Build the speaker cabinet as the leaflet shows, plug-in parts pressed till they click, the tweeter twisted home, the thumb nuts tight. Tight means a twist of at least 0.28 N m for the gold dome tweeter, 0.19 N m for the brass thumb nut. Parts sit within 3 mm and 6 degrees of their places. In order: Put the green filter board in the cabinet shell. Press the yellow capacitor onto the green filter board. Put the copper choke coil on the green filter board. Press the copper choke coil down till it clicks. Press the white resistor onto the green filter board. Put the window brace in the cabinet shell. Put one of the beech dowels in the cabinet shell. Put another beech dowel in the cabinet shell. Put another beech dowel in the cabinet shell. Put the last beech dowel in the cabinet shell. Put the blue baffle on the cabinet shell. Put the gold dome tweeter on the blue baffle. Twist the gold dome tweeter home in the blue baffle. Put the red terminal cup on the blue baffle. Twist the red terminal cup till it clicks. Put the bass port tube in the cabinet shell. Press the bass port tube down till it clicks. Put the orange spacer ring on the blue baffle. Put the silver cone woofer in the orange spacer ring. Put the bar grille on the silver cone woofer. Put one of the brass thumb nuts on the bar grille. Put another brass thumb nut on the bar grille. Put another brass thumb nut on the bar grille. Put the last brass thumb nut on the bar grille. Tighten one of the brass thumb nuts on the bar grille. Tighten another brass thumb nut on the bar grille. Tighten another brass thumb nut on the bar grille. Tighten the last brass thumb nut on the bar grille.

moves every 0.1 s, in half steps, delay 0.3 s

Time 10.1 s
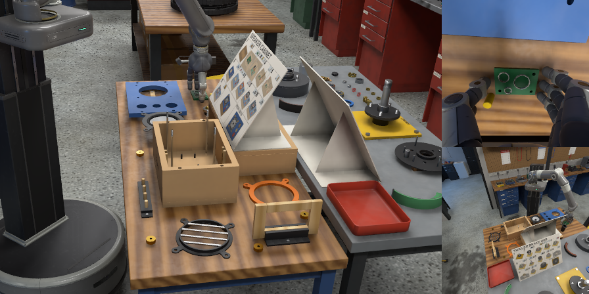C528 R488717785500600502480497598102t500435676i530561678m500561678r470561678e441573738

R500456500e489464499
R498440499t500503500
R500442500
R499462498
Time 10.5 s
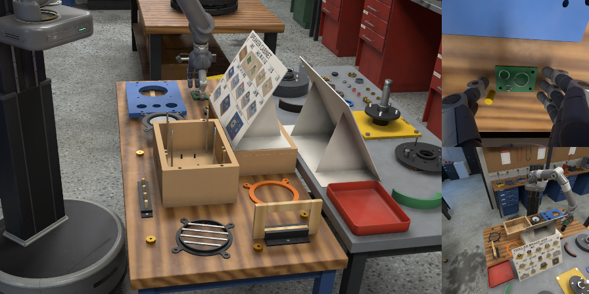C528 R488715785500600503480497598105t500433675i530561678m500561678r470561678e440571738

R499480498
R500490500
hold
R500498500
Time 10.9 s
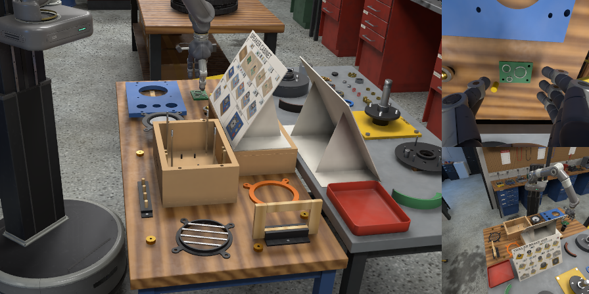C528 R488703784500600503480497598102t500436675i530561678m500561678r470561678e438563737

hold
R500498500
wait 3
Rt500499501i500504500m500502500r500504500
Rt500492503i500515499m500509502r500514499
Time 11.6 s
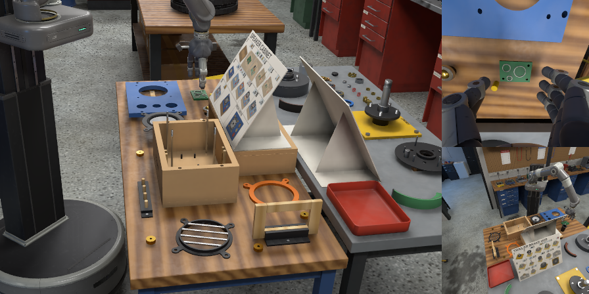C528 R488702785499600503480497598102t500436675i530561678m500561678r470561678e437562736

Rt500484503i500540493m500519502r500540493
Rt500476500i500550486m500525500r500550486
Rt500483499i500542484m500520498r500542484
Rt500490499i500524487r500524487
Rt500493498i500512491r500511492
Ri500508494r500508494
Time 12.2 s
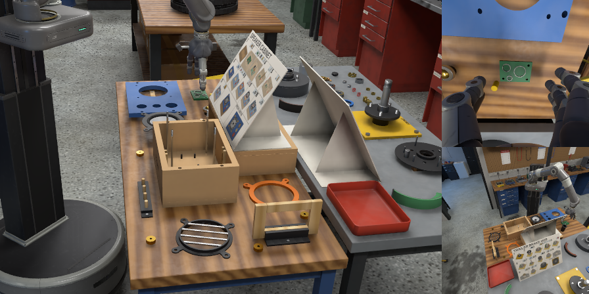C528 R488702785499600503480497598135t500421678i530597674m500579680r470596674e437562736

hold
R499500498500506500500t500509499m500491500
R499498498500518500500t500512500m500488500
R499494498500538500500t500512500m500488500
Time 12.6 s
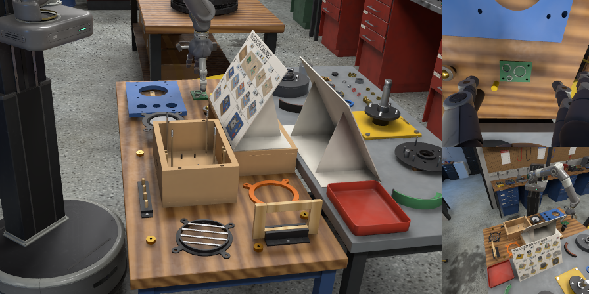C528 R488702785499600503480497598152t500410676i530622659m500590678r470621660e437562736

R498490499499562498500t500509500m500489500
R496488495499582498500t500507500m500489500
R496486495499592498500t500506500m500489500
R498484494497594497500t500506500m500489500
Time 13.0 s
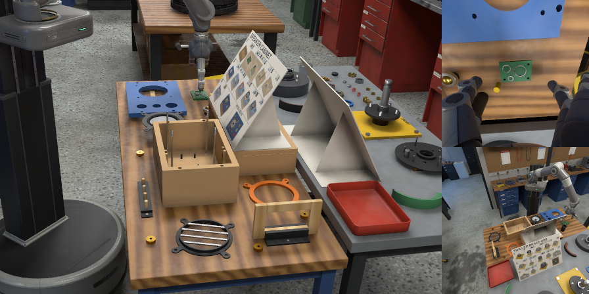C528 R488702784500600503490497599138t500418676i530625657m500580678r470625657e437561737

R497486497497594497500t500507500m500489500
R497486497498594499500t500507500m500489500
R498486494498596499500t500508499m500489500
R498486494496596499500t500508499m500488500
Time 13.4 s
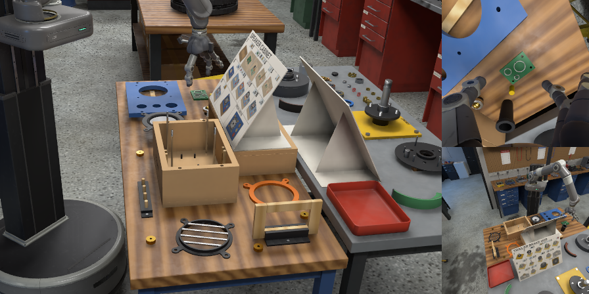C528 R488699783503600501559498581115t500427676i530625657m500566678r470625657e431556745

R499486496496594499500t500509499m500488496
R499488496496594501500t500509500m500488491
R498492494496594501500t500509500m500488484e479514536
R498498494496594501500t500509500m500488485e481518535
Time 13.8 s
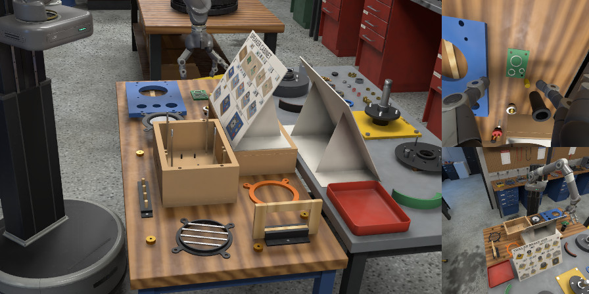C528 R488695782503600496598498519094t500435676i530625657m500552678r470625657e425555754

R499504496498594501500t500509499m500489490
R500520494499594502500t500512493m500496497
R500538494497594503500t500512488m500496499
R500556494497584503500t500512484m500498500
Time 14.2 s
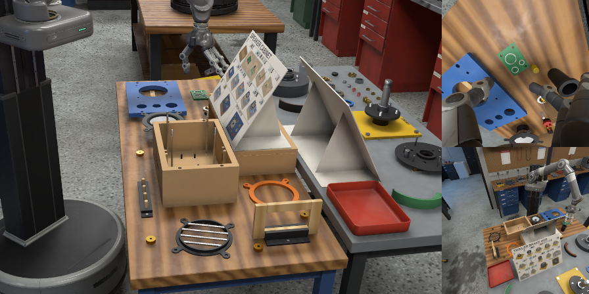C528 R487694781498600492585498448068t500445676i530625657m500536664r470624657e420557761

R499566496499568502500t500512487
R499560496500548500500t500510492
R501538498502526499500t500504502i500497502m500490496r500499501
R500518500502512499500t500494505i500499500m500499500r500500499
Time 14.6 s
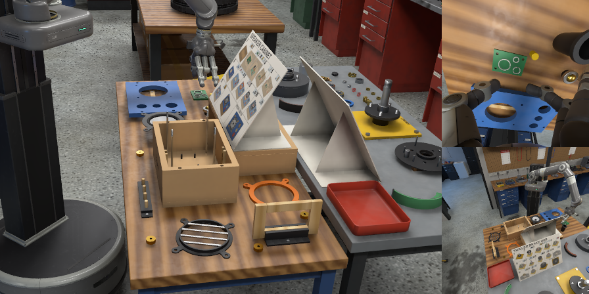C528 R487701780491599494531497405047t500460665i530625657m500530660r470624657e421567766

R498510499500506500500t500498500i500501499
Rt500500498m500505502r500501499
Rt500503497
R502500499499500498500
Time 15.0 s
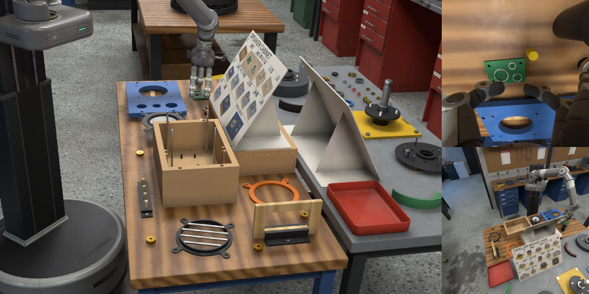C528 R487711780489599497506498400034t500467660i530622659m500524658r470624658e423575766

Rt500505499i500499501m500497499
Rt500503499m500501500r500503497
Rt500502500m500501500
Rr500503497
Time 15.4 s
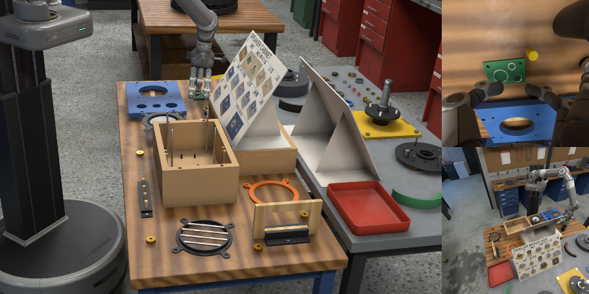C528 R487712780490599497505497400038t500467658i530625656m500528660r470622659e423575767

hold
hold
R500510500
R500522500
R500532500
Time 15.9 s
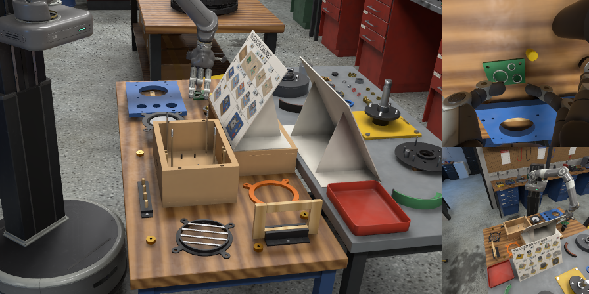C528 R487712780490599496505497400036t500469658i530624657m500529660r470622659e423575767

R500536500
R498526499
R498514499
R500506500
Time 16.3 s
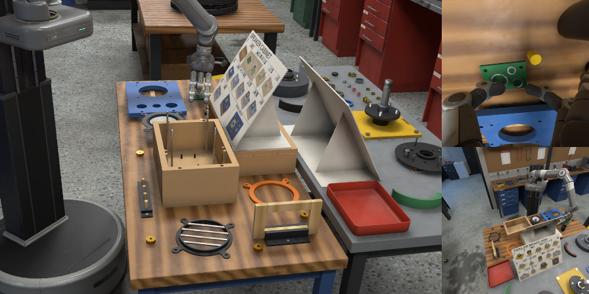C528 R487717780490599496505497400036t500469658i530624657m500529660r470622659e424579767

hold
R500504500
hold
hold
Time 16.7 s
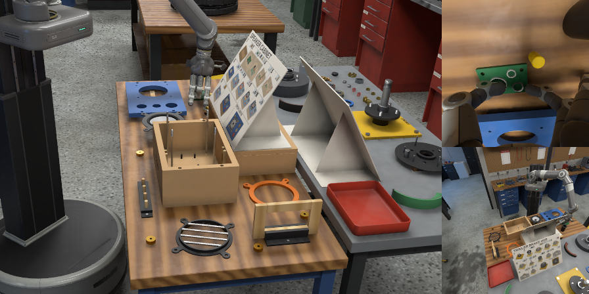C528 R487720780490599497505497400036t500469658i530624657m500529660r470622659e425582767

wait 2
Rt500508500m500492500r500503497
Rt500512500m500488500
Rt500504500m500488500
Rt500500499m500498499r500503497
Rt500501497i500496503m500495496r500501499
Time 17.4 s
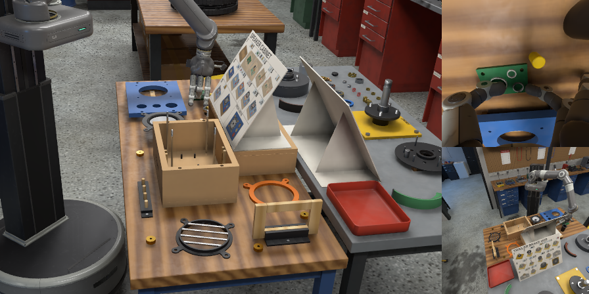C528 R487720780490599497505498400034t500470658i530624657m500528660r470622659e425582767

Ri500494505m500497497r500499500
R498500501i500493506r500499501
R498492499t500503499i500494505m500496499r500499501
R500486500t500505498i500493505m500494498
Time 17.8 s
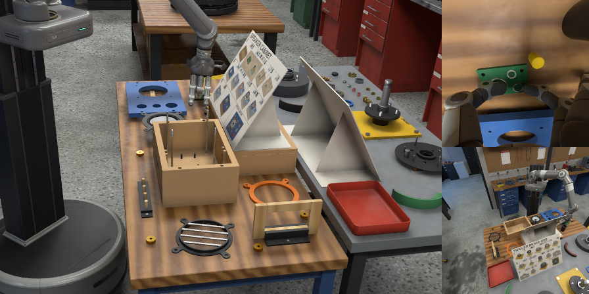C528 R487720780490599497505497400029t500472658i530624658m500524660r470621660e425582767

R500484500i500493505m500493498r500498501
R500488500i500492505m500494498r500495504
Ri500492505m500493497r500493505
R499496498t500506498i500492505m500491497r500492506
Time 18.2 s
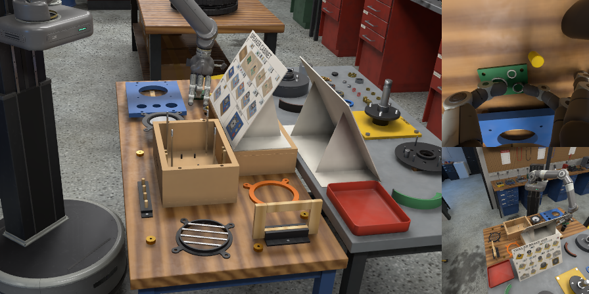C528 R487719780490599497505497400029t500472658i530617664m500524659r470618663e425581767

Rt500507498i500492505m500490496
Rt500507497i500492505m500489495r500495503
R500500500t500509496i500493503m500487494r500499501
Ri500496502
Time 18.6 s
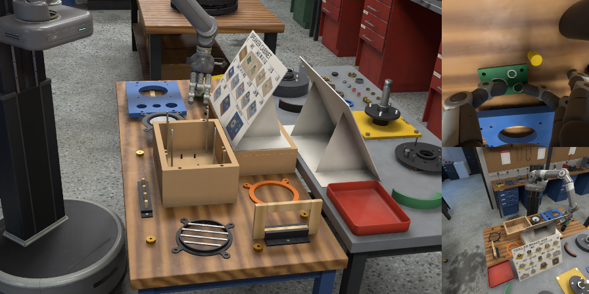C528 R487717780490599496505497400029t500472658i530606670m500524660r470612668e424579767

Rt500510496m500486494r500499500
Rt500510495i500499500m500485493r500499500
Ri500498501r500498501
Ri500498501r500495503
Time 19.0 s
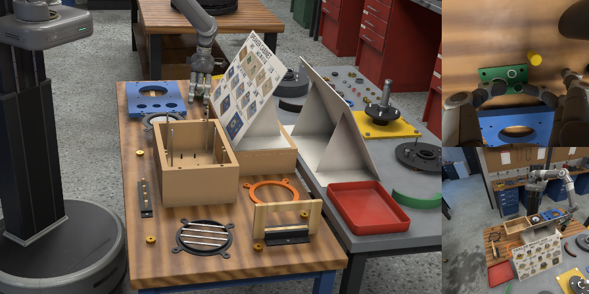C528 R487717780490599496505497400028t500472658i530598675m500524660r470608670e424579767

R499490498
R499476498
R497454489
R493428469
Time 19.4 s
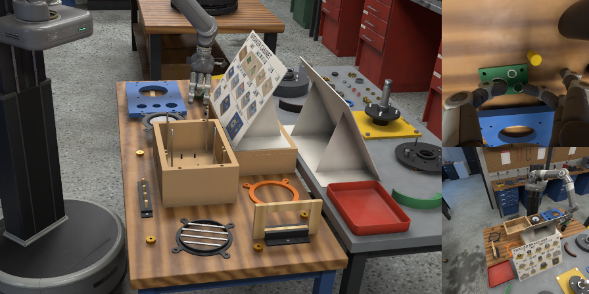C528 R487717780490599496505497400028t500473658i530596676m500524660r470606671e424579767

R486422441
R482436412502500499500
R480452391
R480458385500500500500e499438456
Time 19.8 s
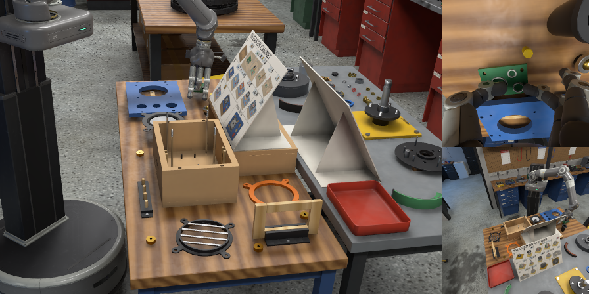C528 R486707776490599497505497400028t500473658i530596676m500524660r470602674e422570766

R480462387e499446454
R482464386499502498500
R485464383
R487464383
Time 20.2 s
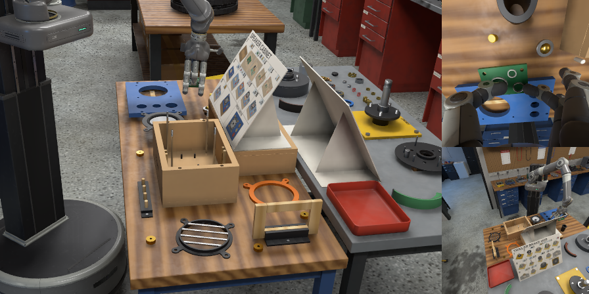C528 R482695754491600498505498400028t500473658i530596676m500524660r470602674e422553756

R488464385500500500500
R490464386499500498500
R494464385
R496462384
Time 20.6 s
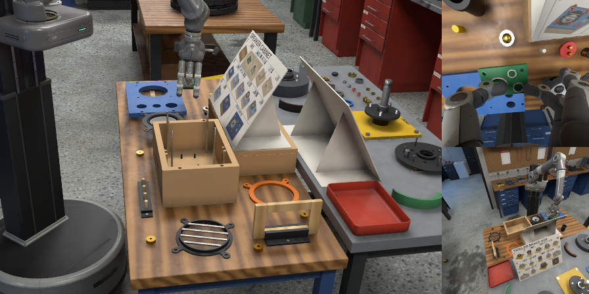C528 R479687729493600498504499400028t500473658i530596676m500524660r470602674e422542743

R498464384500500500500
R502464382499500498500
R503466384
R504468384499500498500
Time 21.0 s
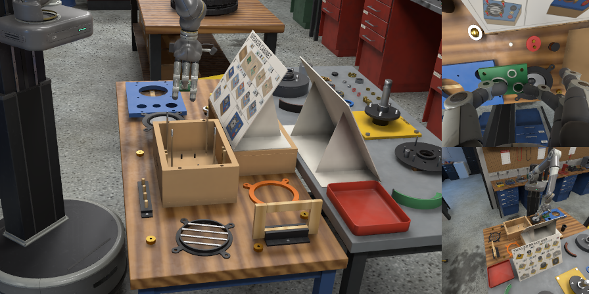C528 R477679703494600498504499400028t500473658i530596676m500524660r470602674e423534728

R508476383501500498500
R510486380501502498500
R513492379
R516496380499500498500
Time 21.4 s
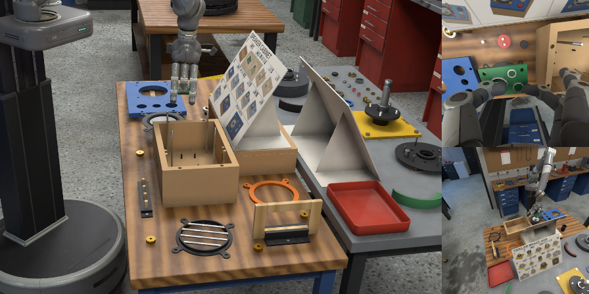C528 R478672677495600498504499400028t500473658i530596676m500524660r470602674e423531714

R517506382
R517520384499500498500
R516546401499500496500
R512580429e536568447
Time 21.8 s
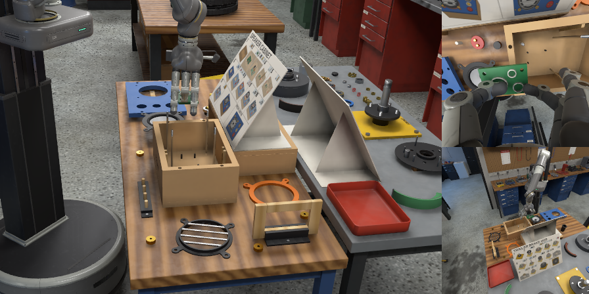C528 R480669653496600499503500400028t500473658i530596676m500524660r470602674e427534699

R509606460e540578459
R506616484e534578469
R501608496e528570477
R499590502e520556483
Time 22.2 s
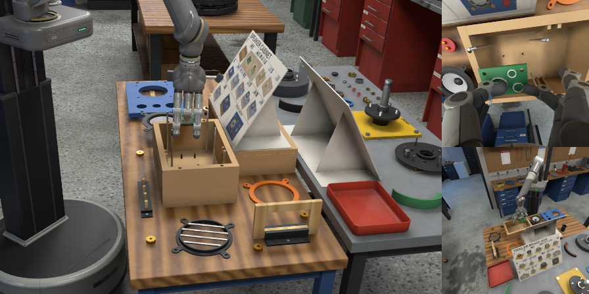C528 R484677630497600500504500400028t500473658i530596676m500524660r470602674e434547684

R501564504e515544487
R501540502499502498500e508528493
R500518500
R499508502i500499500m500487495r500498501
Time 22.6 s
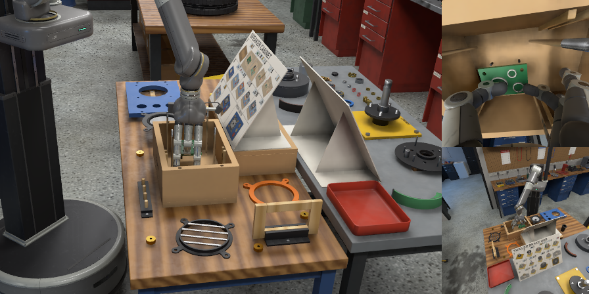C528 R485703626497600500504500400028t500473658i530596676m500524660r470602674e441563678

Rt500506497i500498501m500492497
R501502502t500505497m500493497
R500500500m500493497
Rr500499500
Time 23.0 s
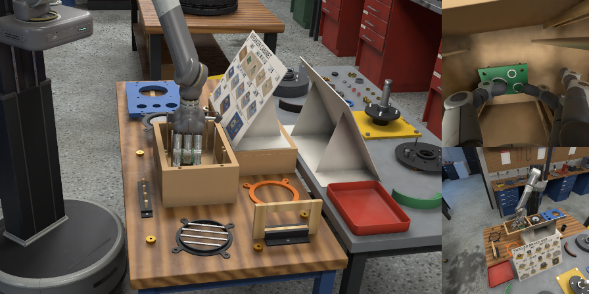C528 R485709626498600499503499400028t500473658i530596676m500524660r470602674e442567677

hold
hold
R501510502500498500500i500501499r500497501
R502520501498498499500
R502522499
